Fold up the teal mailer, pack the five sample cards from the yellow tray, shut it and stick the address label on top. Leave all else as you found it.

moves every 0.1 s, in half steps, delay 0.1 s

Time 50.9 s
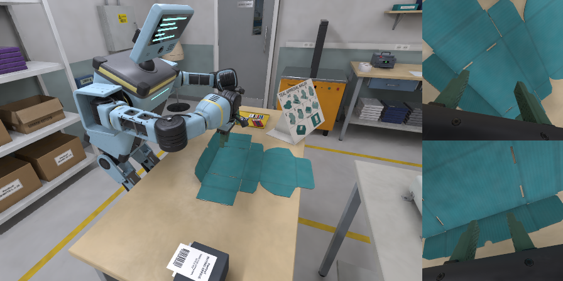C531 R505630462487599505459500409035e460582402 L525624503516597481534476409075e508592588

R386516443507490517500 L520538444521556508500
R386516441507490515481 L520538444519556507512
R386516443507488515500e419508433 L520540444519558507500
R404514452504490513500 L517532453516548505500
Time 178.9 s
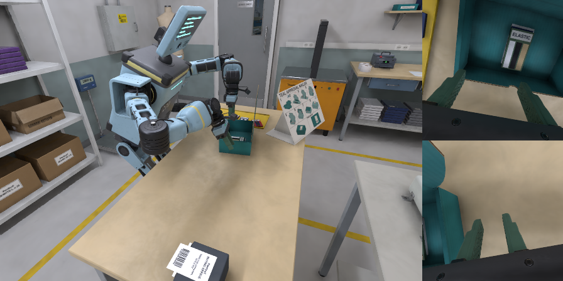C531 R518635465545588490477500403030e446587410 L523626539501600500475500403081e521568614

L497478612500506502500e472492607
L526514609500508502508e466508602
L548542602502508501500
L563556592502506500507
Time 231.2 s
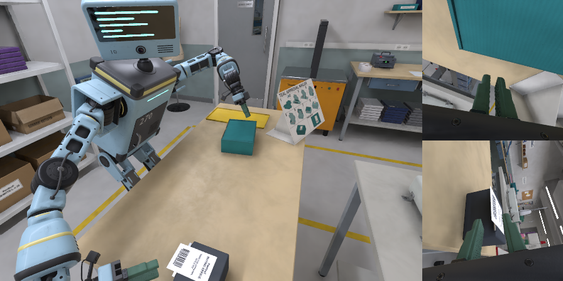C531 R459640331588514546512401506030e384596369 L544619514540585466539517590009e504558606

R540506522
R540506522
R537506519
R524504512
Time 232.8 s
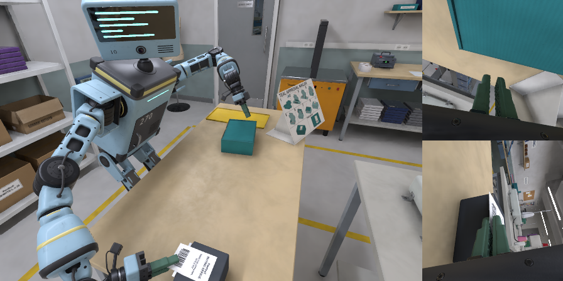C531 R470641336588515546513401507003e386595368 L544619514540585466539517590009e504558606

R500450500
R498424500
R496412499e466458494
R498432501499498496500
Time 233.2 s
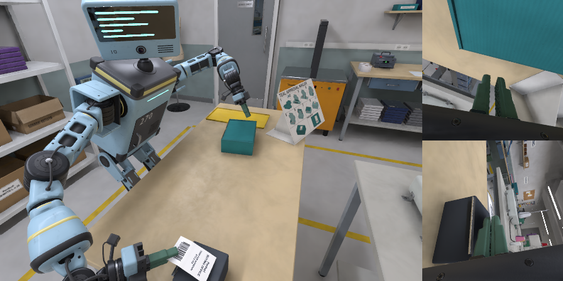C531 R470630336588515546514401506000e381590368 L544619514540585466539517590009e504558606

R500460498
R500488500
hold
hold
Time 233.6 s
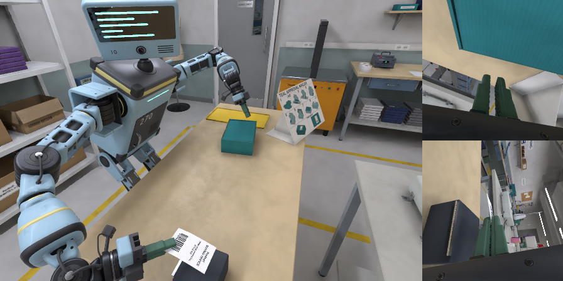C531 R470623336587514546512401507000e378586367 L544619514540585466539517590009e504558606

E502500
E513501
E535504
E564506
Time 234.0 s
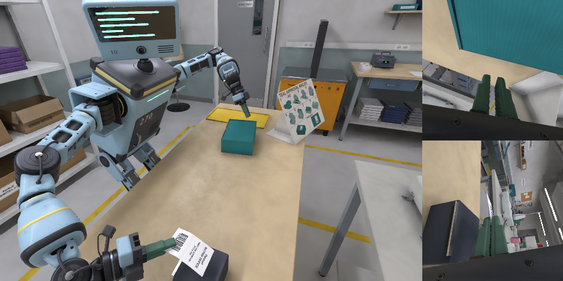C531 R470623336587514546512401507000e378586367 L544619514540585466539517590009e504558606

E594509
E621512
E642514
E657515
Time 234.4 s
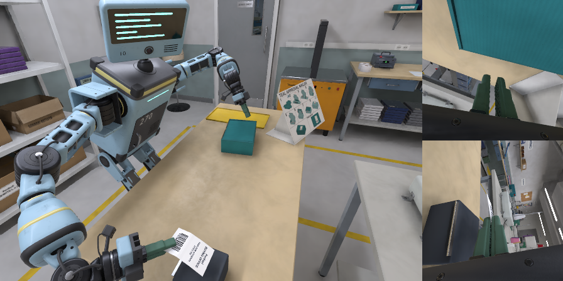C531 R470623336587514546512401507000e378586367 L544619514540585466539517590009e504558606

E664516
E664516
E656515
E640513
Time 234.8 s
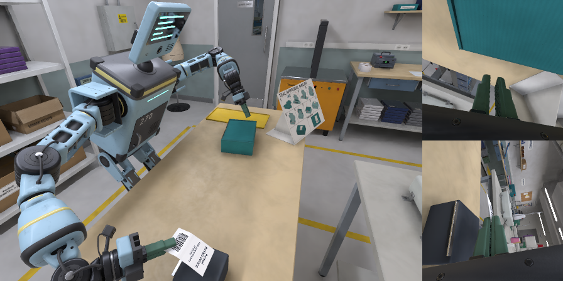C531 R470623336587514546512401507000e378586367 L544619514540585466539517590009e504558606

E617511
E589508
E557505
hold
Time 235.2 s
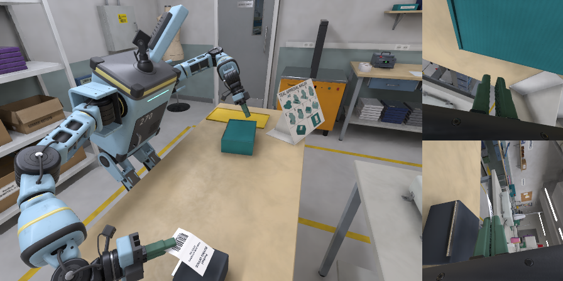C531 R470623336587514546512401507000e378586367 L544619514540585466539517590009e504558606

hold
hold
hold
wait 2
R504496506
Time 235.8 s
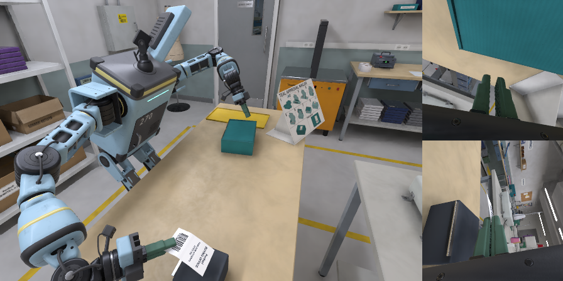C531 R470623336587514546512401507000e378586367 L544619514540585466539517590009e504558606

R525484542 L500500500503500503500
R548470583500498500500 L497500501505498508500
R559462604 L497500501507498509500
R560462607500498500500 L497502503507498509500
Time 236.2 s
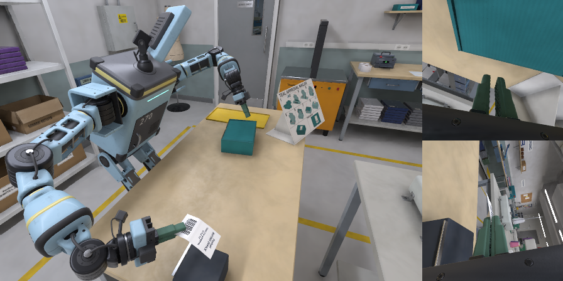C531 R477619348587514547512401507000e374584368 L544619514537588469537517591009e504557605

R560462607500496500500 L497502501507498509500
R562462607 L497500501507498509503
R561464609500498500500e519486496 L497500501508498512503
R558464610500496500500 L499500502506496511503
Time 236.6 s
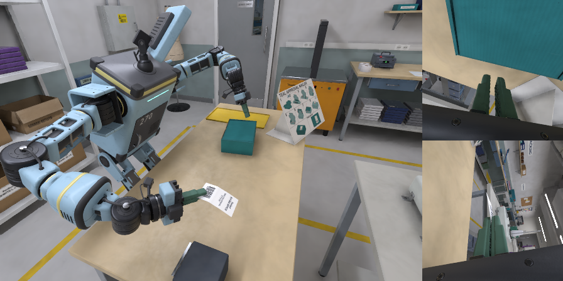C531 R490611371586514549512401507000e372582368 L543619514531591474535514593009e505556602

R548476615 L497502501507498509503
R534494622500496500500 L495502502507498509503
R523506624 L497498501507498509503
R516514626500496500500 L497498501507498509495
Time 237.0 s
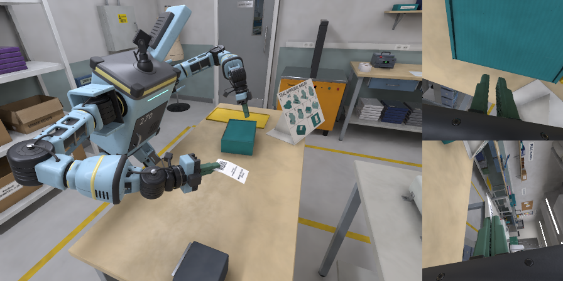C531 R500607397585514551512401507000e378581367 L543619515525595480532512594012e506555599

R513518627 L497500501509498510500
R513516627500496500500 L497502501509498510500
R513516627 L497502501506498511500
R513514627500496500500 L497500503506498511500
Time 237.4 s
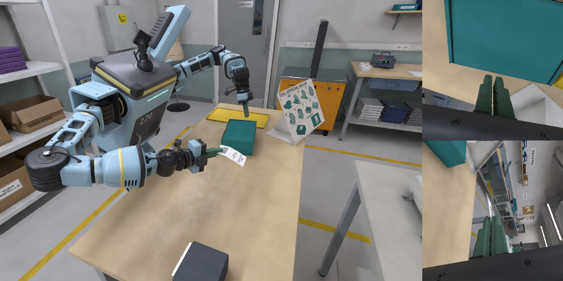C531 R504610425583514553512401508000e386586367 L542619515518597486530508595005e507554595

R513512627e569570520 L497500503507498509500
R515508628500498500500 L497502501507498509495
R516508626500498500500 L497504501507496509500e503490482
R516504626501498498500 L497502501507496509500
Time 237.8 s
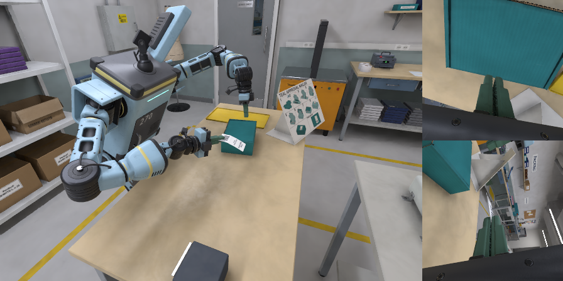C531 R507613453582514555512401508000e401600371 L542620515511599491528505596000e508554592

R515506628501498498500 L497502501507498509500
R515506628500498500500 L497506501507498509500
R516504626500498500500 L497510501507498509500
R515506628500498500500 L497514503507498509500
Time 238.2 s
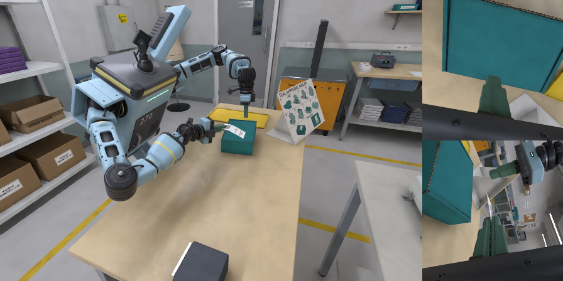C531 R511614481582514556512401508000e421614384 L541621516504600497525502597000e509553588

R515506628500498500500 L499516502504498506500
R517510624500498500500 L500518500
R526538606500498500500 L500522500
R535566582 L500522500
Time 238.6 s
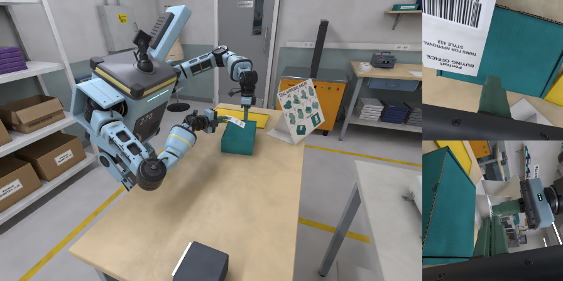C531 R515616508581514558511401508000e438624404 L541624516500600500524500597000e510554586

R526568544 L500530500
R511554515 L500540500
R504544500 L498546499
R504540501 L499544497
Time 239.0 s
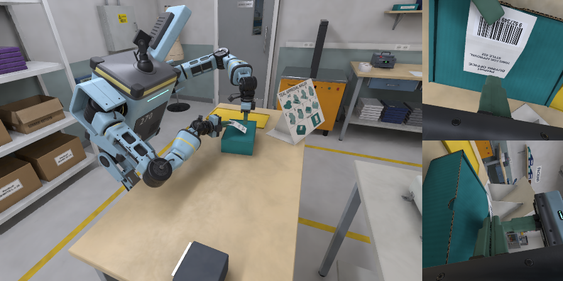C531 R520630517580514558512401508000e440632417 L541632516500600500524500597000e512557586

R502526501 L500542500
L502538501
L500530500
L500518500
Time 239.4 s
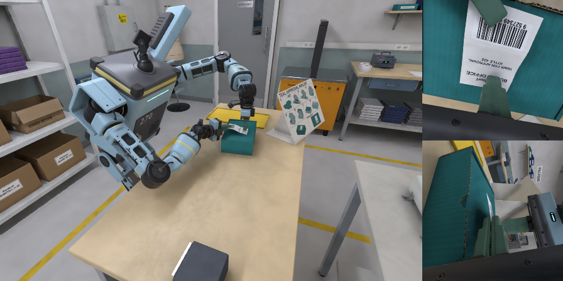C531 R520634517580514558512401508000e438635418 L541641516500600500524500597000e513562585

L500510500
hold
L500508500501500503500
hold
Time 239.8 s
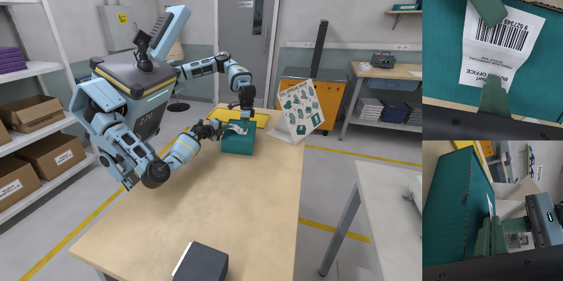C531 R520634517581514558512401508000e438635418 L541641516501600499524500597000e513562584

hold
R499496502501498498510 L499510502
R499496502501498498509
R500496500
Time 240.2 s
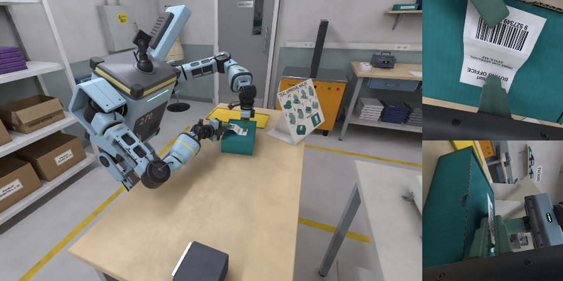C531 R520634517580514558511401508010e438635418 L541641516500600500524500597000e513563584

R497496497 L499510502
R482494485e493494478
R463492473
R453492465
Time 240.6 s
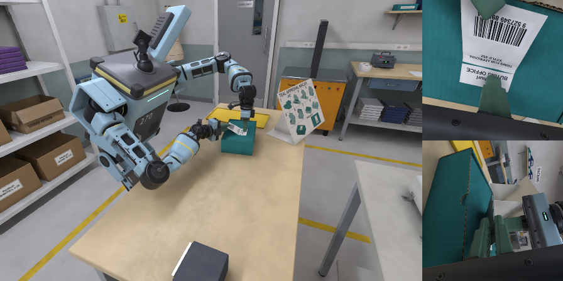C531 R517633515580513558511401508008e437635417 L541641516500600500524500597000e513563584

R457494466 L499508502
R476496480 L499498502
R495498492500500500506 L497488503
R507494488 L479488505e494484510
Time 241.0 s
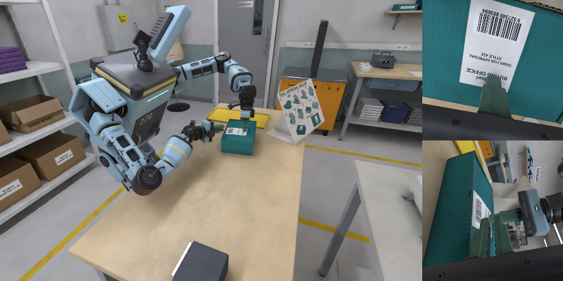C531 R510632509580514558511401508008e431635409 L541641516500600500524500597000e513563584

R510488474500500500510 L459494508
R513486466 L451498509
R511486470 L453502510
R509492482 L472508506
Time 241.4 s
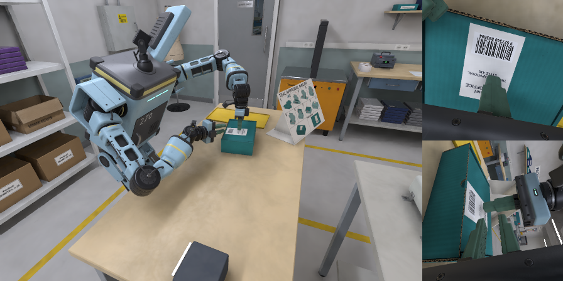C531 R512629504580513558511401508019e431632405 L532640518500600500524500597000e512560588

L490512503
R501500498 L498514499
L501512498
L500498500
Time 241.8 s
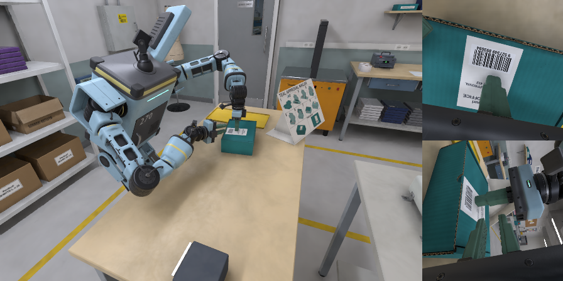C531 R513628502580513558511401508019e431630403 L530642518500600500524500597000e512561589

L496488500500500500500
L467488507
L440496516
L454506513e494494517
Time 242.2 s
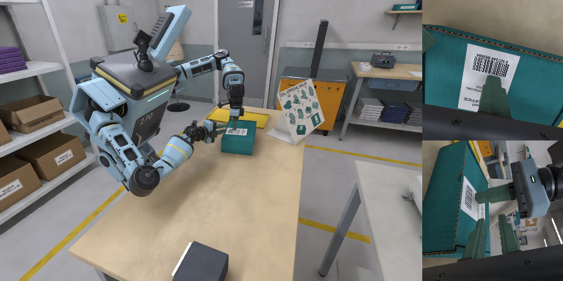C531 R513628502580513558511401508019e431630403 L525640519500600500524500597000e511560590

L483512504e499500502
L500516500e502502494
L500516500
hold
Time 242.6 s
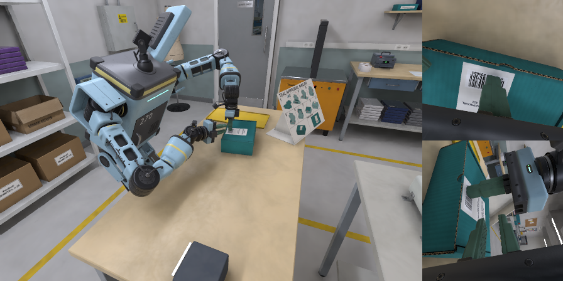C531 R513628502580513558511401508019e431630403 L521642520500600500524500597000e510559592

L502512501
hold
hold
R495454509 L500492500
R488418515 L500472500
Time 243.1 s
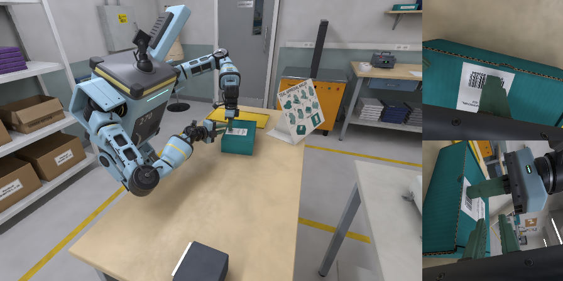C531 R513628502580514558511401508019e431630403 L521642520500600500524500597000e510559592

R497452503 L502456501
R508510490 L500456500
R511522489 L501474498
R505510493 L501492498
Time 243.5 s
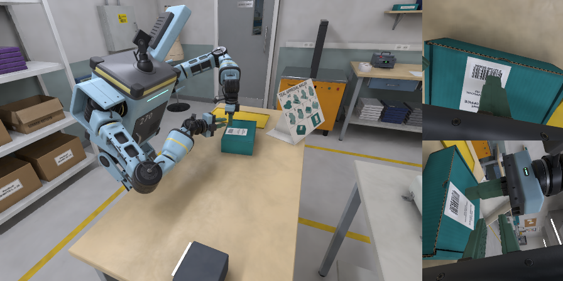C531 R513620502580514558511401508019e435625402 L521634520500600500524500597000e509556593

hold
hold
R499500502
L500500500
B500502500
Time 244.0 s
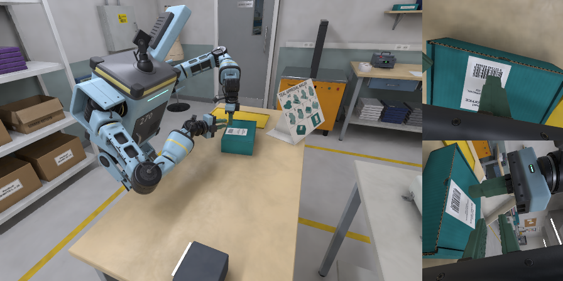C531 R513621502580513558511401508019e434626402 L521633520500600500524500597000e509556593

B500506500
B500512500
B500519500
B500525500
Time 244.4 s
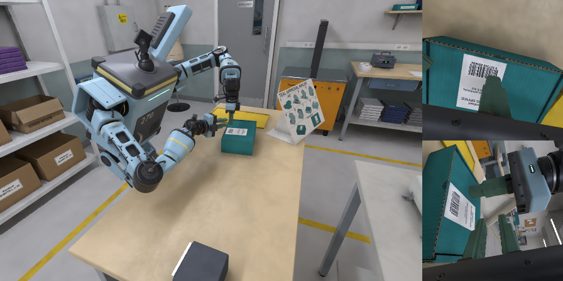C531 R514621505580513558511401508019e435626404 L522633523500600500524500597000e510556596

B500530500
B499532500
B499534500
R500500500 B500534500
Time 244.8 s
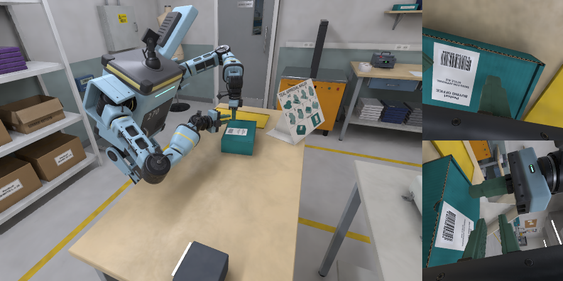C531 R519621518580513558511401508019e440626416 L527634536500600500524500597000e514556607

B500533500
B500531500
B500527500
B500522500
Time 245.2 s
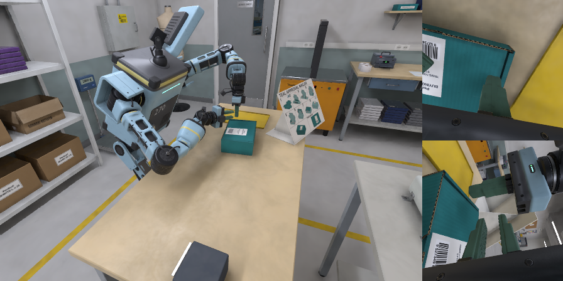C531 R525621531580514558511401508019e445626429 L533634549500600500524500597000e520556620

B500516500
B500510499
hold
hold
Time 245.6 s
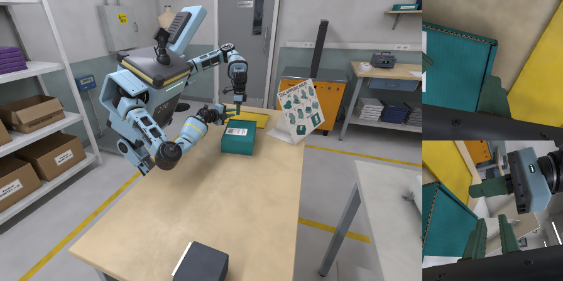C531 R527621536580514558511401508019e448626436 L535634555500600500524500597000e523556627

B500500500
Re508484495
Re521460484
Re529442481
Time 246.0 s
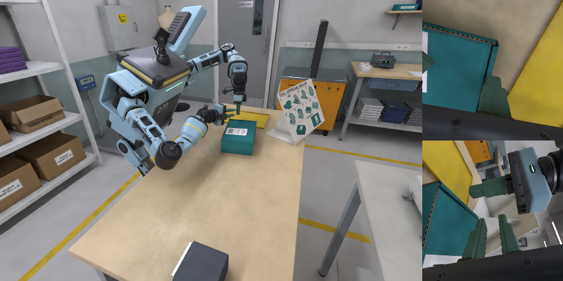C531 R527621536580513558511401508019e449625436 L535633554500600500524500597000e523556627

Re530436484
Re528434487
Re529432492
Re529430496
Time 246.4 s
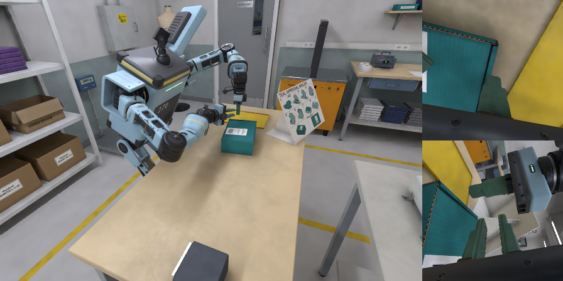C531 R527621536580513558511401508019e455612432 L535633554500600500524500597000e523556627

R500500500500500500500e530428501
R501500498e528426504
Re527428508
Re528422515
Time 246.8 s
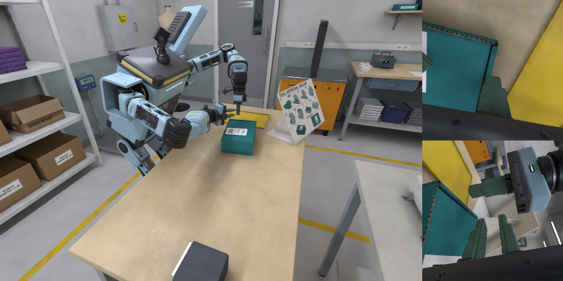C531 R527621536580513558511401508019e461597432 L535633554500600500524500597000e523556627

Re527422523
Re525420529
Re524418533
Re522422538
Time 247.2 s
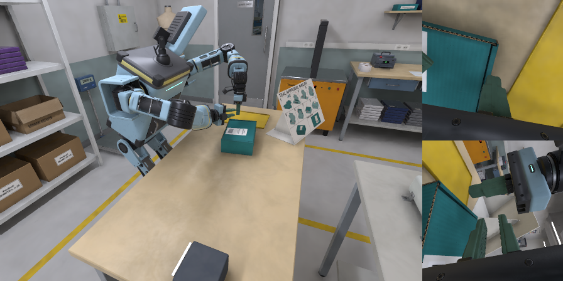C531 R527621536580513558511401508019e467580437 L535633554500600500524500597000e523556627

R501500498e518430543
Re510454530
hold
hold
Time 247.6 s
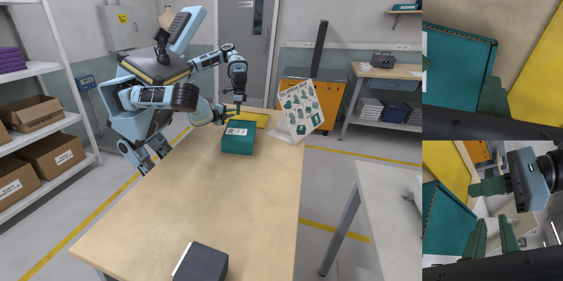C531 R527621536580514558511401508019e470566444 L535634554500600500524500597000e523556627

hold
hold
R490498453522520509500e484522468 L534472511496490494510
R481496405542540518500e464542433 L568446519493482491511
R477496386552548522500e453552422 L580432520492478488500
